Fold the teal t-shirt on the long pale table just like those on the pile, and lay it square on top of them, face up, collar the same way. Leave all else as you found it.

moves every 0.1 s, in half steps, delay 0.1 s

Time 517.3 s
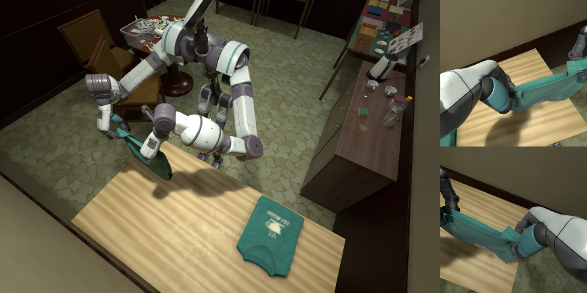C556 R389706400537592513453531417001t521548652i529570654m506570654e348726493 L431705375492592539546469583006t520457653i529430654m505430654e543711386

B500508500
B500511500
B500514500
B500516500
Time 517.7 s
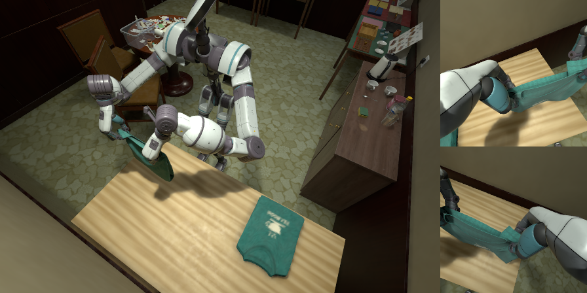C556 R391706398538592513453531417001t521548652i529570654m506570654e350726491 L434705374493592539546469583006t520457653i529430654m505430654e546711384

B500519500
B500522501
B500525501
B500527500
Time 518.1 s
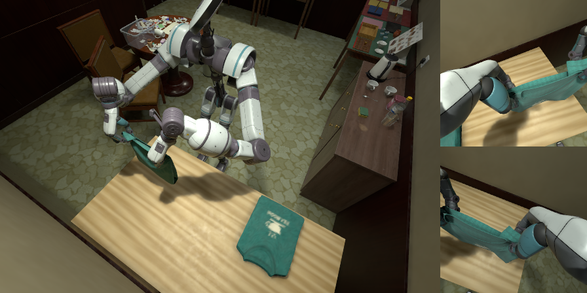C556 R398706394538592513453531417001t521548652i529570654m506570654e357726488 L441705370493592539546469583006t520457653i529430654m505430654e552711381

B499529500
B499532500
B500534501
L503498501 B500536500
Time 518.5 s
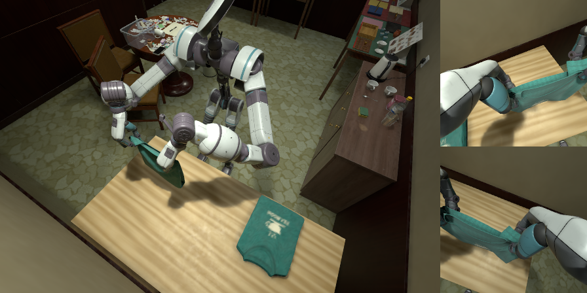C556 R409707389538592513454531417001t521548652i529570654m506570654e367726482 L451705364493592539546469583006t520457653i529430654m505430654e562711375

B500537500
B499539500
B500540501
B500541501
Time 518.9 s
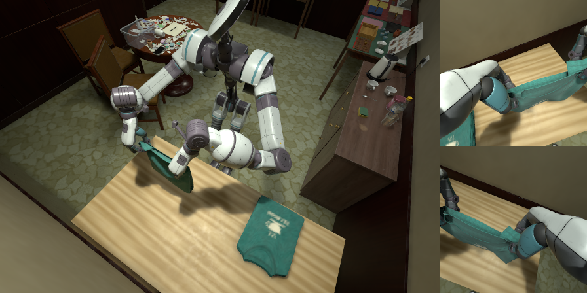C556 R422707381537592513454531417001t521548652i529570654m506570654e380726475 L465705356492592539546469583006t520457653i529430654m505430654e575711368

B500542500
B499543500
B499543500
B500543501
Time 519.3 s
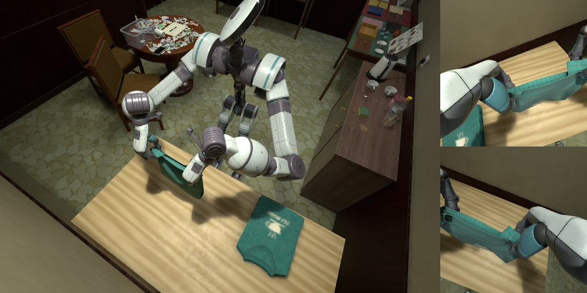C556 R437707373537592513454531417001t521548652i529570654m506570654e394726466 L480705348492592539546469583006t520457653i529430654m505430654e590711360

B500544501
B500544501
B499543500
B499542500
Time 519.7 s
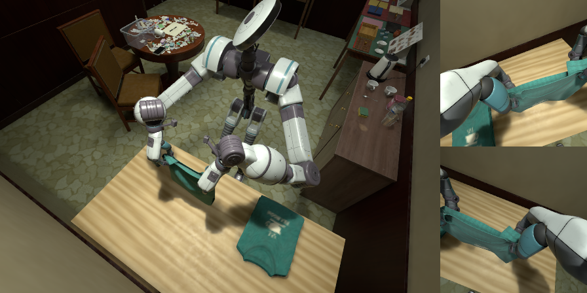C556 R453707364537592513454531417001t521548652i529570654m506570654e410726457 L495705339492592539546469583006t520457653i529430654m505430654e606711352

B499542500
B500541501
B500540500
B500538500
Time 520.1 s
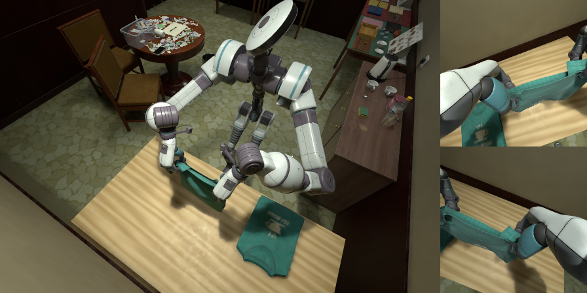C556 R467706356537592513454531417001t521548652i529570654m506570654e424726449 L510705332492592539546469583006t520457653i529430654m505430654e620711344

B500536500
B500534501
B500533501
B499531500
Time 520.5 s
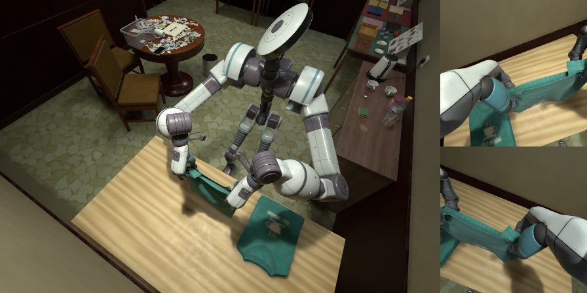C556 R480706349537592513454531417001t521548652i529570654m506570654e437726442 L523705324492592539546469583006t520457653i529430654m505430654e633711336

B499529500
B500526500
B500523501
B500520500
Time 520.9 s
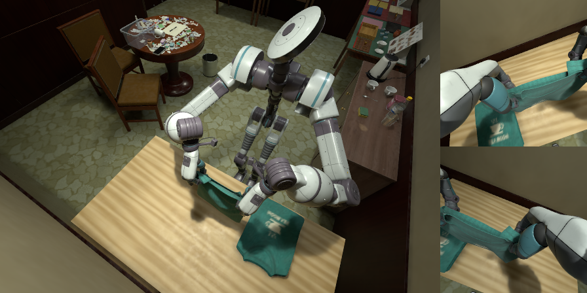C556 R490706343537592513454531417001t521548652i529570654m506570654e447726436 L533705319492592539546469583006t520457653i529430654m505430654e644711331

B500518500
B500515500
B500512500
B500509500
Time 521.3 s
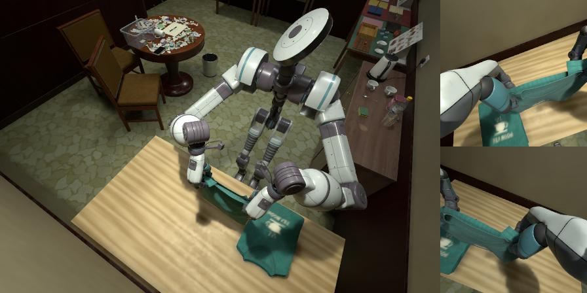C556 R496706340537592513454531417001t521548652i529570654m506570654e454726433 L539705316492592539546469583006t520457653i529430654m505430654e650711327

B500507500
hold
hold
hold
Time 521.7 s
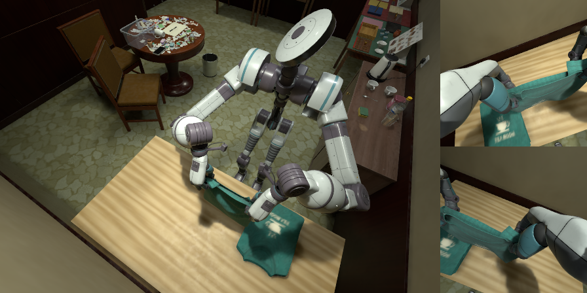C556 R498706339537592513454531417001t521548652i529570654m506570654e456726431 L541705314492592539546469583006t520457653i529430654m505430654e653711326

R498500501
hold
hold
hold
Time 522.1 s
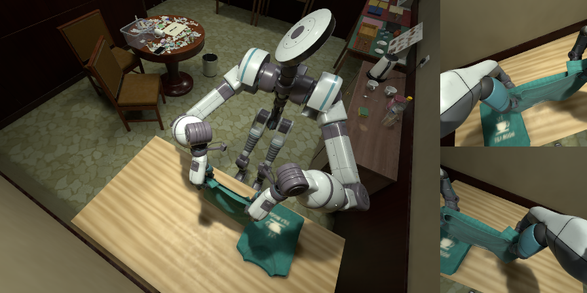C556 R498707339537592513454531417001t521548652i529570654m506570654e456726431 L540705315492592539546469583006t520457653i529430654m505430654e653711326

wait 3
L500500500
R503500501 L503500501
R506500501e492490503 L506500501e513490498
R510500500e487484506 L510500500e524482496
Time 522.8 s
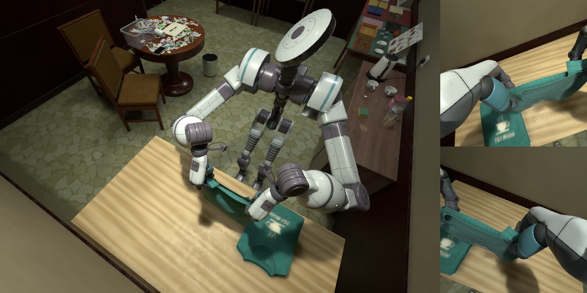C556 R498707339537592513454531417001t521548652i529570654m506570654e456726431 L541705315492592539546469583006t520457653i529430654m505430654e653711326

R512498504e486480507 L516498502e529476497
R517498503e489482505 L518500502e530480499
R518498502e488482503 L521498503e532478500
R521500503502500499500e489484502 L521500503e533480499
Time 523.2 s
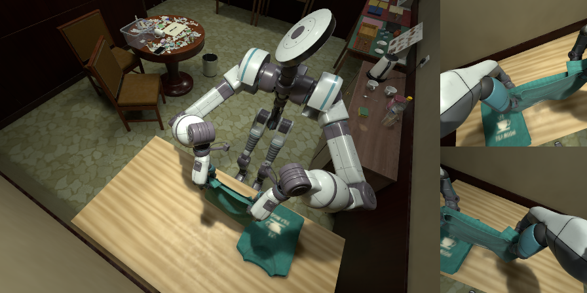C556 R501707339537592514454531417001t521548652i529570654m506570654e454723432 L543705315492592539546469583006t520457653i529430654m505430654e658707326

R522500504e491484501 L524500503502500499500e534478501
R525500505e488480501 L527500504e534482504
R528498502e483472504 L531498503e533488506
R532500505502500499500e482466505 L532500505503500501500
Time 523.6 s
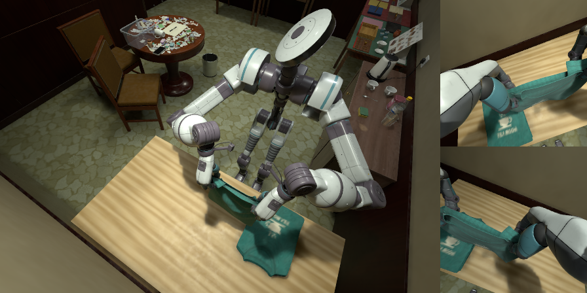C556 R505706340537592514454532417001t521548652i529570654m506570654e452719433 L548705315493592539545468583006t520457653i529430654m505430654e665703326

R532498505e481462504 L534498504
R535500505e481462504 L537500504
R538502506501500497500e484462501 L539502505503500498500
R542498505501500497500e484458498 L542498505
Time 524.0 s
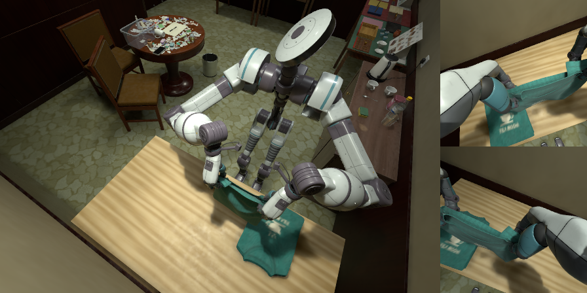C556 R512707341537592515454532417001t521548652i529570654m506570654e448712433 L554705317492591540545467583006t520457653i529430654m505430654e672703328

R543500507503500498500e488456496 L545498506
R545500506e490456492 L546502507502502499500
R548500506e493456490 L551500507
R551500507501502497500e495456489 L551500507503500498500
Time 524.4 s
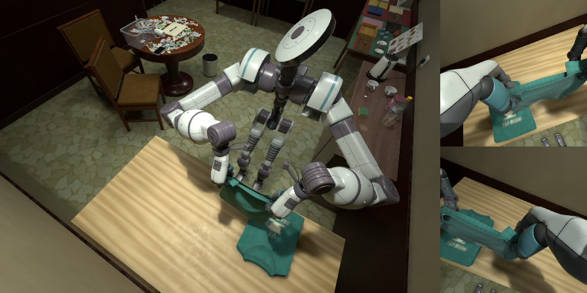C556 R521707342538591516454534418001t521548652i529569654m506570654e446703432 L563705318493591541546466582006t520457653i529430654m505430654e680702330

R554502509e497456488 L553500507503500498500
R553500507503500498500e502460482 L553500507
R554502509e511478473 L554502509503500498500
R556500508503500498500 L556500508
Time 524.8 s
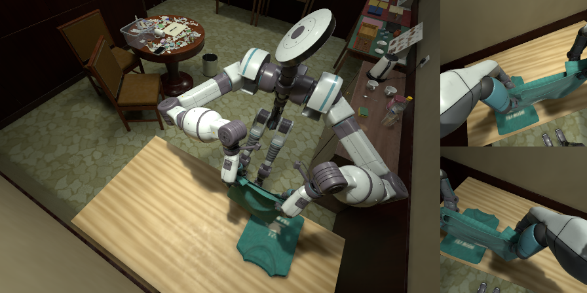C556 R531707344539590517454535418001t521548652i529569654m506570654e445695430 L573706319494590542546465582006t520457653i529430654m505430654e690701334

R556500508e519492470 L556502508503500498500
R553500507e512474475 L556500508
R554500509502500499500e510464476 L554500509502502499500
R554504512e515480473 L556504511503502498500
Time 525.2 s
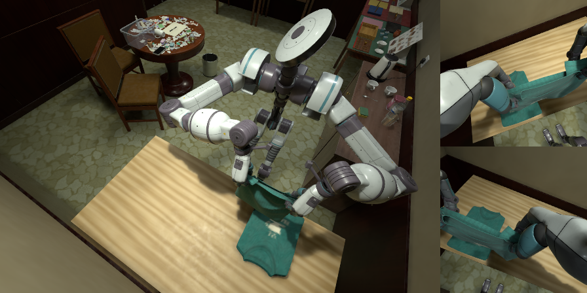C556 R542707345540590518455537419001t521548652i529569654m506570654e449692424 L584706321495590543545464581006t520457653i529430654m505430654e701698340

R554502509502500499500e520494469 L553500510
R554504509502500499500e524500467 L553504510
R554506509503500498500 L554506509502500499500
R553504510 L554504509503498498500
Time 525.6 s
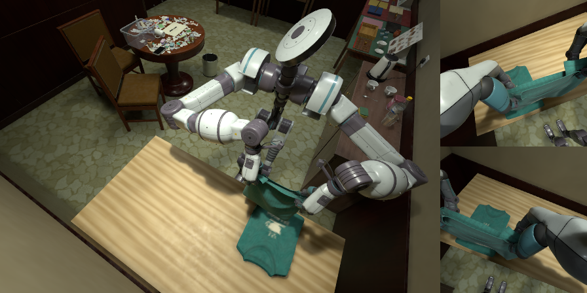C556 R553708347541589519455538419001t521548652i529569654m506570654e452690418 L595707323496590544546462581006t520457653i529430654m505430654e712694347

R553506510e524492471 L553504510
R550506509502500499500e516472474 L550506509
R547506509e514464478 L549506508
R544508508e516478477 L546508507502500499500e543470541
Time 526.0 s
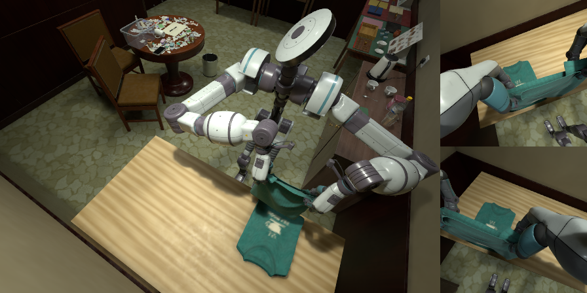C556 R564709349541589520455539420001t521548652i529569654m506570654e457687412 L606708325496589545545461580006t520457653i529430654m505430654e723688355

R542506508502500499500 L543504507
R539508507 L539508507502500499500
R536506507502500499500 L539504507502500499500
R534504508 L536504507
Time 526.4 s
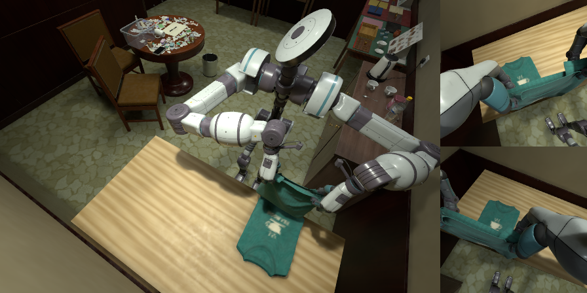C556 R573711351542588521455541420001t521548652i529569654m506570654e461685407 L614709327497589546545460580006t520457653i529430654m505430654e732681364

R532506507 L533504506503500501500
R531504506502500499500 L531506506
R528506505 L528504505502500499500
R525504505 L525504505
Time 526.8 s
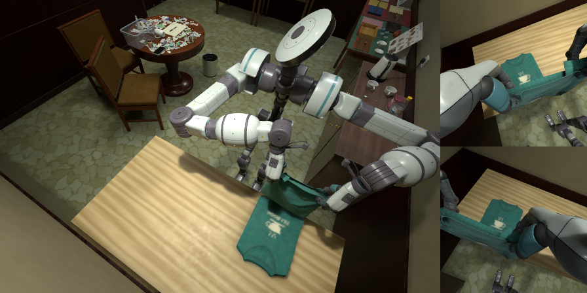C556 R578712352542588522455541420001t521548652i529569654m506570654e465686403 L620710328497588547545459580006t520457653i529430654m505430654e738672372

R521504505 L522504504
R521504505 L519504504
R518504505 L518502505
R515502504 L517502503
